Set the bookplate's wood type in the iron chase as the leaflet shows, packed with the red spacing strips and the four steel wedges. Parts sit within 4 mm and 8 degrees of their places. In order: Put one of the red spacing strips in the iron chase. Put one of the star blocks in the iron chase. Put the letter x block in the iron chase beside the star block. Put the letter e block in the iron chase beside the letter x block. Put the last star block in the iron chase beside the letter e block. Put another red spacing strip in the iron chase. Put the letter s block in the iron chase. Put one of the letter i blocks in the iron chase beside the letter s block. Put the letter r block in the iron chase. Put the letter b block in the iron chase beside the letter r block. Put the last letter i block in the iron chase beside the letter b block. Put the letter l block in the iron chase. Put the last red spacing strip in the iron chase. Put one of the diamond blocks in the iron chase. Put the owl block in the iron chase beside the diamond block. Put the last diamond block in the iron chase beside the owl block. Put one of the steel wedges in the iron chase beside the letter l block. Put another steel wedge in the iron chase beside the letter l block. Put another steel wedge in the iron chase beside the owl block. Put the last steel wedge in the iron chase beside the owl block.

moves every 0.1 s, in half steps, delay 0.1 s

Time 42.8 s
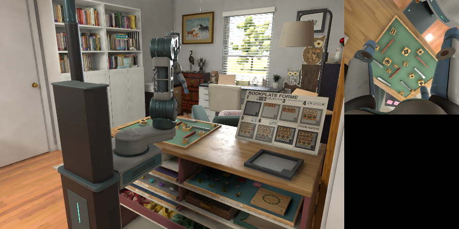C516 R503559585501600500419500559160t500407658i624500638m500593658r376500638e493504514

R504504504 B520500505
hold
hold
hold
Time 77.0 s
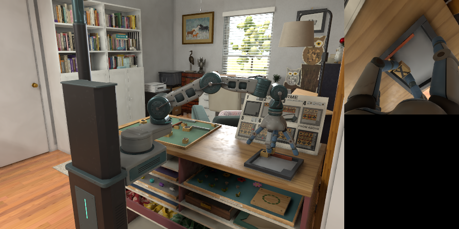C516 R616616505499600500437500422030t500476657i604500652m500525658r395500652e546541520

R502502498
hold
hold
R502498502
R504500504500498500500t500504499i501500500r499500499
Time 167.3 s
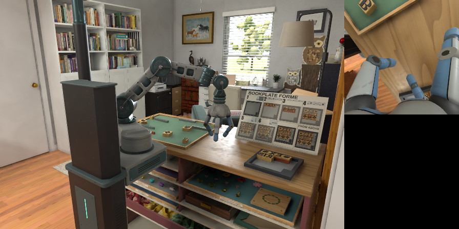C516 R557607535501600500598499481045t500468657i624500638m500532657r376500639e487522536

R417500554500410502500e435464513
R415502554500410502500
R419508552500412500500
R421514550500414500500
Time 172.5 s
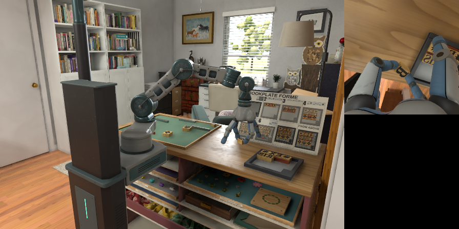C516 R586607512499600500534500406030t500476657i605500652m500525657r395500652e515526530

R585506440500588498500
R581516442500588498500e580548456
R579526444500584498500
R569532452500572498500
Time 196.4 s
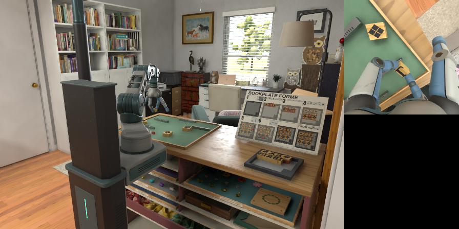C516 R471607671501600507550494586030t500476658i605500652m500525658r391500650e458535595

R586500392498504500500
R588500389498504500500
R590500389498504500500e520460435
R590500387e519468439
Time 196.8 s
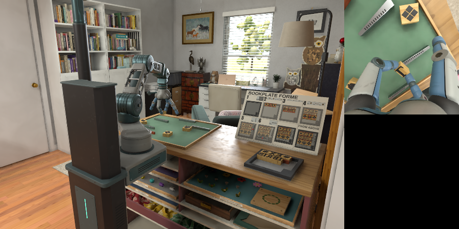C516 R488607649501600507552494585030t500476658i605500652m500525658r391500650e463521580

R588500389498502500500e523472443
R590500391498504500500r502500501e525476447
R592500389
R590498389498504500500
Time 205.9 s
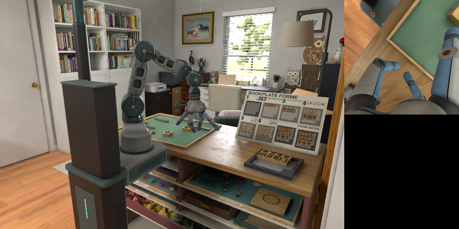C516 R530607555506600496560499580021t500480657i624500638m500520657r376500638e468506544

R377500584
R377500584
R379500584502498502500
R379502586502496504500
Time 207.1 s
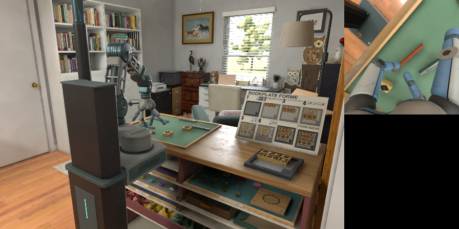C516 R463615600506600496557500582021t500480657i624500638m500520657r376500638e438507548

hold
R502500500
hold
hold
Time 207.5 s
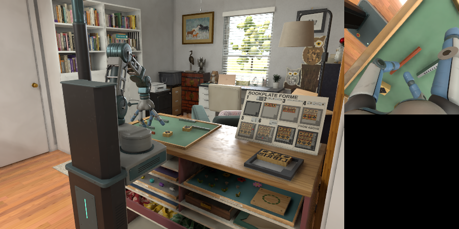C516 R462615601505600496556500583021t500480657i624500638m500520657r376500638e438508549

hold
R500518500
R500536500
R502540500
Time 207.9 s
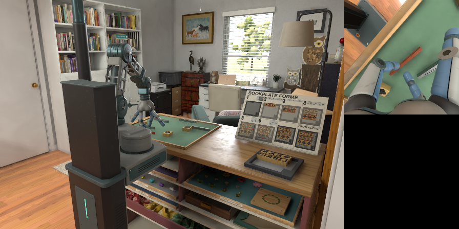C516 R462618601505600496556500583021t500480657i624500638m500520657r376500638e438508550

R502532500
R500522500
R498514500t500505500m500495500
hold
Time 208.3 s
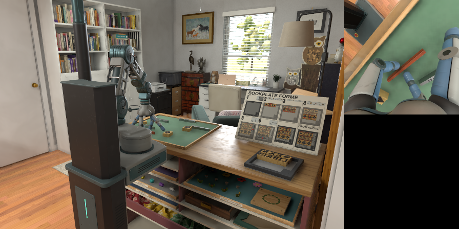C516 R463624601505600496556500583021t500480657i624500638m500520657r376500638e440510554

Rt500505500m500495500
Rt500505500m500495500
Rt500505500m500495500
Rt500505500m500495500
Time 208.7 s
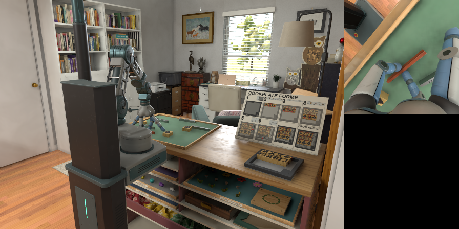C516 R462624601505600496556500583007t500487658i624500638m500513658r376500638e440510554

Rt500501499m500499499
Rt500503497i497500503m500494496r503500502
Rt500504497i493500506m500493496r506500505
Rr507500506
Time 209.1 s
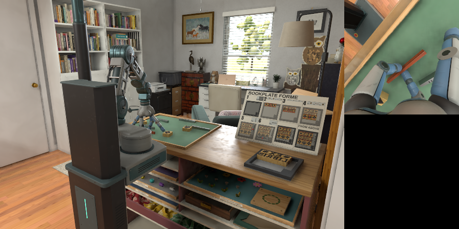C516 R462624601505600496556500583004t500488657i623500639m500512657r378500639e440510554

Ri493500505r507500505
Ri493500505r507500505
Ri493500505r507500505
R500496500
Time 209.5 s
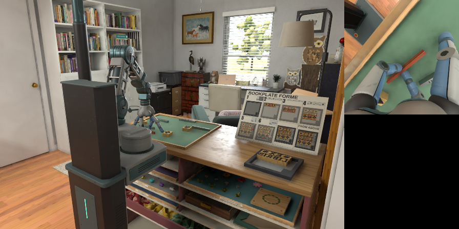C516 R462624601505600496556500583004t500488657i614500646m500512657r386500646e440510554

R500476500i494500504r504500503
R502452498r504500503
R510430493
R521422485
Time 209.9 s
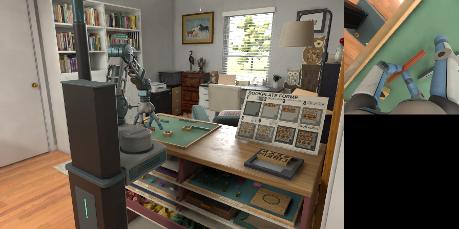C516 R463618601505600497556500583004t500488657i608500650m500512657r391500650e439509551

R540442470500502500500
R561470453
R584488436
R600496423498502500500
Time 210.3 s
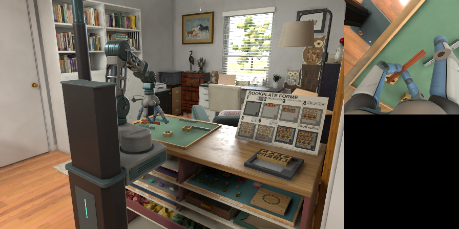C516 R473607593505600497556499583004t500488657i608500650m500512657r393500651e438505542

R607500416498504500500
R609500414
R611500414500504500500
R611500414
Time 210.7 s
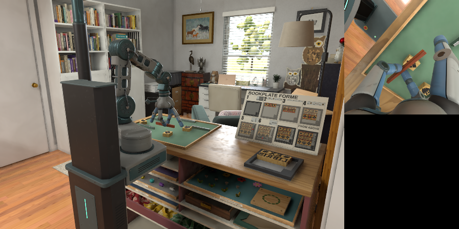C516 R495607576505600497558500582004t500488657i608500650m500512657r393500651e443504539

R611500414498504498500
R611500414
R611500414e572512508
R611500414500502500500e580514502
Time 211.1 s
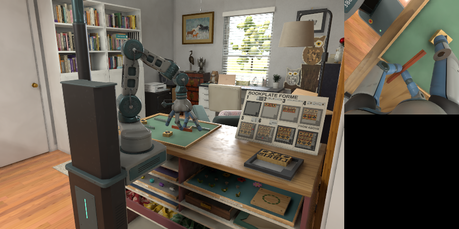C516 R519607557505600497559500580004t500488657i608500650m500512657r393500651e454504542

R607500414500504500500
R613500416498504498500
R611500416
R609500414498502498500
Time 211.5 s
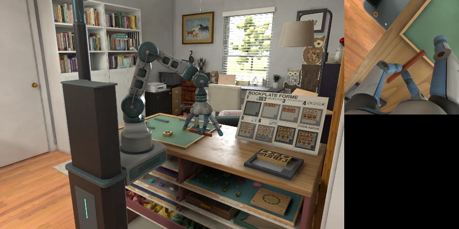C516 R543607539504600497561500579004t500488657i607500650m500512657r393500651e473507542

R611500414500504498500
R611500416500504498500
R609500416
R609500416500502498500
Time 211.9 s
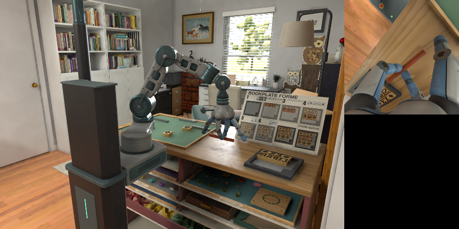C516 R566607521504600496562500578004t500488657i607500650m500512657r393500651e496512537

R611502414500504498500
R611506414
R609518416e601552445
R604528421500502498500e597560445
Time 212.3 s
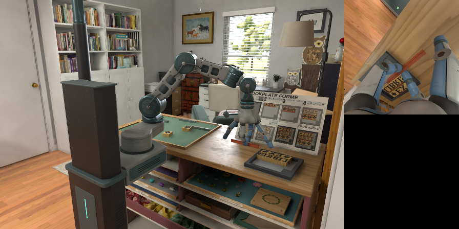C516 R589608503504600496564500577004t500488657i607500650m500512657r393500651e518519527

R588536433
R571538446
R548532465498502496500
R531522480
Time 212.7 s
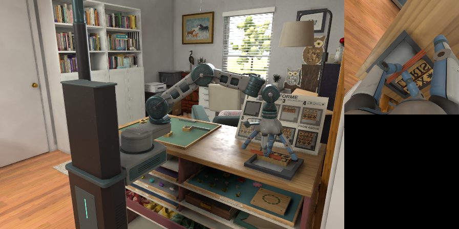C516 R607615489503600496565500576004t500488657i607500650m500512657r393500651e537531516

R514512493
hold
R500500502
hold
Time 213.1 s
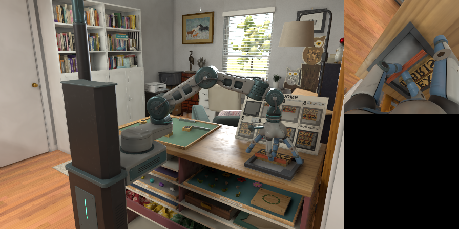C516 R610618487505600496565500576004t500488657i607500650m500512657r393500651e541534514

hold
hold
R500514500502500502500
R500528500502498504500t500503499
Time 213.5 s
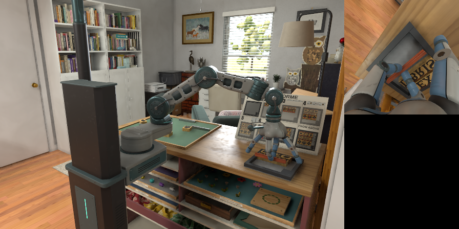C516 R610618488505600496565500576004t500488657i607500650m500512657r393500651e541534514

R502532498i501500499r499500499
R500526500i502500499
R496518502t500503499m500495497r498500499
R496510504i502500499r498500499
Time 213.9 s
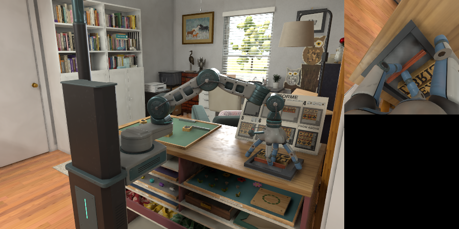C516 R609624487503600497564501576004t500488657i609500650m500511657r392500650e543536513

Rr498500499
R498502502i501500499m500495498
Rr499500499
hold
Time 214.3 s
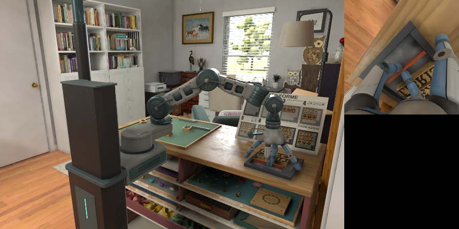C516 R609625488503600497564501576004t500488658i610500649m500512657r390500649e542537513

R500500500
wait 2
Rt500501500m500497499
Rt500501500m500501500
Rt500498500m500502500
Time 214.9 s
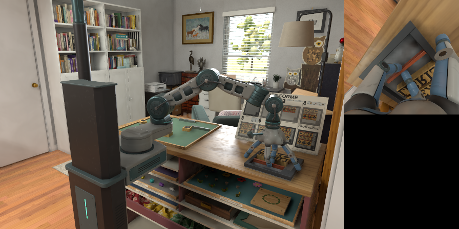C516 R609625488503600497564501576005t500488658i610500648m500512657r389500648e542537513

Rt500496500m500504500
Rt500495500m500504500
Ri504500498m500503500r496500498
Ri508500494r492500494
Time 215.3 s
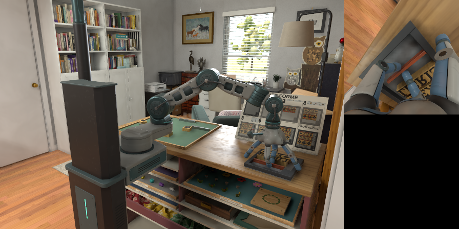C516 R609625488503600497564501576012t500484658i610500648m500515658r389500648e542537513

Ri510500492r490500493
R500492500r493500494
R500480500
R498466494500506500500i503500498r497500497
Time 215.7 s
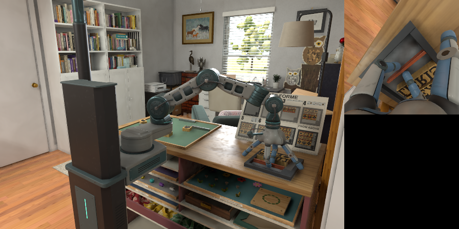C516 R609625488503600497564500576015t500483658i620500641m500517658r380500642e542536513

R495456484498516498500i502500498
R492460464492532494500r498500498
R485474441487552489500i501500499
R482488425483566489500e488504501
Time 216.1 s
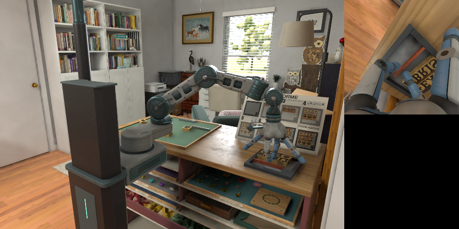C516 R608617484505600494573501568015t500483658i623500639m500517658r377500639e540533513

R480498417481572489500r499500499
R482502417478572493500
R484504419476570497500
R488510433480560499500
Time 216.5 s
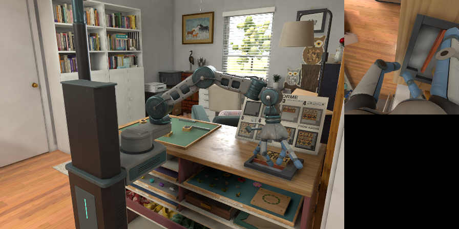C516 R604615467506597478597500524015t500483658i624500638m500517658r376500638e539534512

R490520453484542499500
R493522474490524499500
R499522490
R504514500498502502500
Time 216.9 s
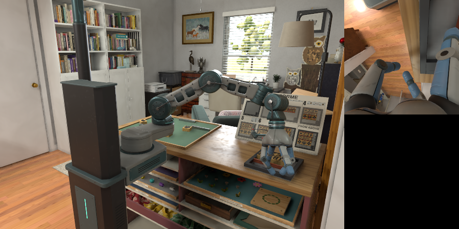C516 R602618456497594467600500491015t500483658i624500638m500517658r376500638e545539510

R508506508
R511502515
R513500517i501500499
R513500517
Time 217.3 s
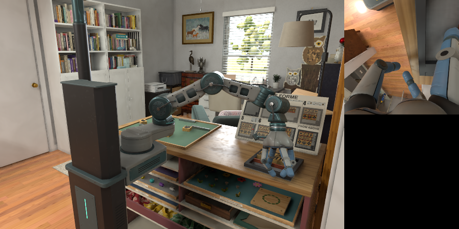C516 R603620457496594466599500490015t500483658i624500638m500517658r376500638e547540511

R513500515i502500498
R513500515i500500499
R513500515
R511500513i499500501
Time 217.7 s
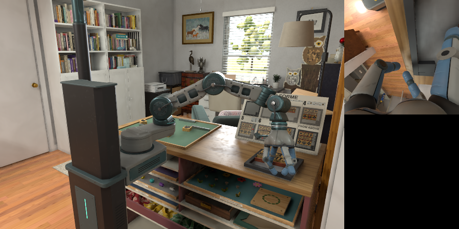C516 R607620461496594466600500490015t500483658i624500638m500517658r376500638e549541512

R506500506
R502500502
hold
Ri501500499
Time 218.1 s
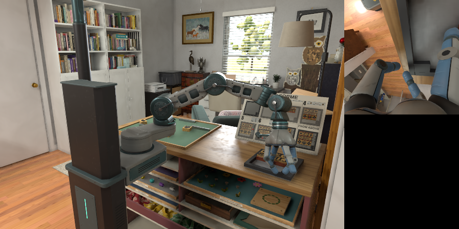C516 R608620462496594466600500490015t500483658i623500639m500517658r376500638e550541513

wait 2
R498498498
R494494494
R494480494
R496464500
R491448510504498498500
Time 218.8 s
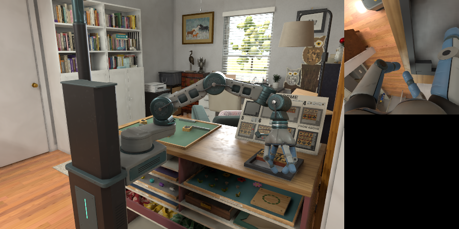C516 R607618461496594466600500490015t500483658i624500638m500517658r376500638e549540512

R481444521510494499500t500495500m500505500e469472510
R462456540516488499500t500483500m500517500e449472519
R447478559520484501500t500479500m500522500e428466526
R426490580524478501500
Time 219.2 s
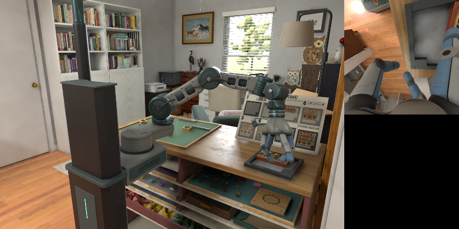C516 R603608466499596472600500495027t500476658i624500638m500522658r376500638e542534515

R411496597528472501500t500492499
R402498607526470501500
R400500611524470503500
R400500613520470505500
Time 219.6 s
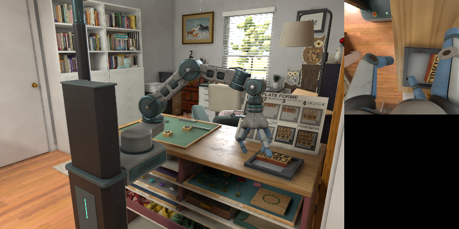C516 R585607485502599489599500514060t500460657i624500638m500539658r376500638e521525522

R398500613514468505500
R400500613508468502500
R400500615504468502500e397470545
R400500615502468502500
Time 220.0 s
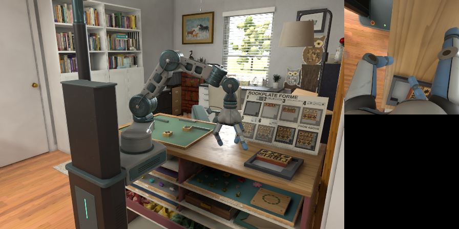C516 R564607509501600499593499536061t500460657i624500638m500540658r376500638e499515530

R400498615500470502500
R400500613500470502500
R400500613500468502500
R400500613502468502500
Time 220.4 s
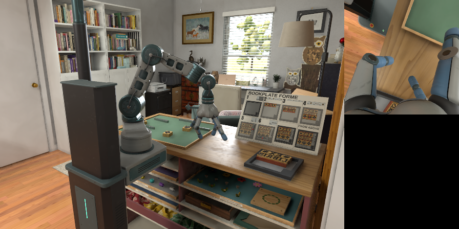C516 R542607533501600500583499556061t500460657i624500638m500540658r376500638e477509538

R402500613502468502500
R402502613500468502500
R400504613500470502500
R402510611502470502500
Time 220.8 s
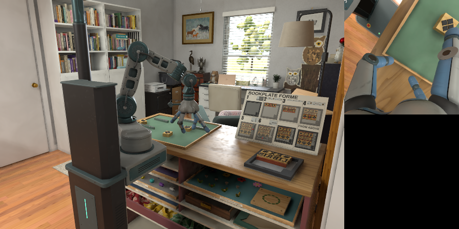C516 R521607557501600500567500574061t500460657i624500638m500540658r376500638e459506542

R408518607502470502500
R421524592500474502500
R436524575500480502500e485510517
R457520550502486500500e491510514
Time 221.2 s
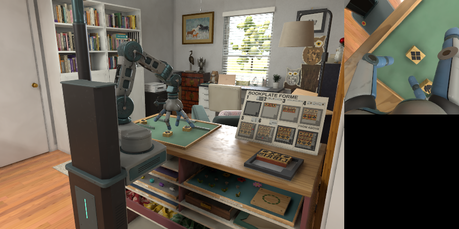C516 R501611579500600499550500586061t500460657i624500638m500540658r376500638e451506544

R474514529502490500500e495506510
R489506513e500504506
hold
hold
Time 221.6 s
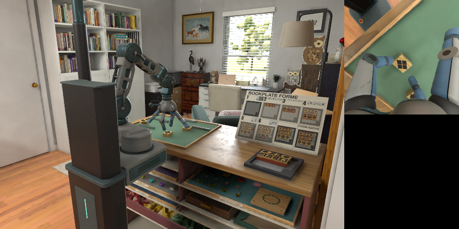C516 R494614587500600499544500590061t500460657i624500638m500540658r376500638e450508547

hold
R502518500
R502536500
R500540500
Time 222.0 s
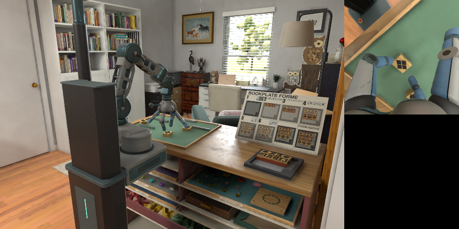C516 R494615587500600500544500590061t500460657i624500638m500540658r376500638e451508547

R500532500
R500522500
R500514500t500504501m500494500
hold
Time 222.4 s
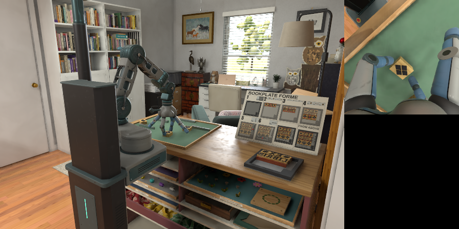C516 R494622587500600500544500590061t500460657i624500638m500540658r376500638e454510550

Rt500505500m500494500
Rt500506500m500494500
Rt500506500m500494500
Rt500501500m500499500
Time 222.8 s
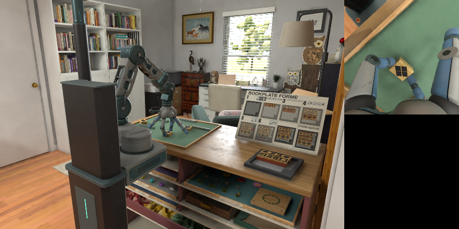C516 R494623587500600500544500590048t500466658i624500638m500533658r376500638e454510550

Rt500503498i498500502m500494497r501500501
Rt500505497i493500506m500492496r504500504
Rt500506498m500491497r507500506
Ri493500506r507500506
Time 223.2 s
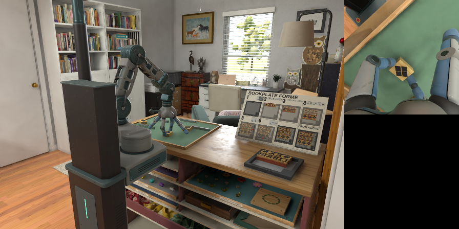C516 R494623587500600500544500590046t500467657i621500641m500532657r378500640e454510550

Ri493500505r506500505
Ri493500505r506500504
hold
R500496500i494500504r503500502
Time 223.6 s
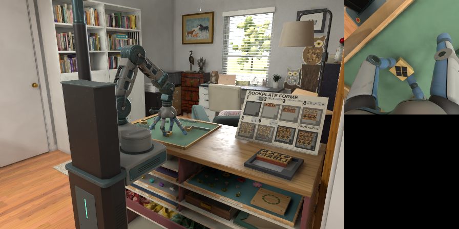C516 R494623587500600500544500590046t500467657i612500648m500532658r386500647e454510550

R500478500i494500504r506500504
R502456498r507500504
R511436491
R521428479
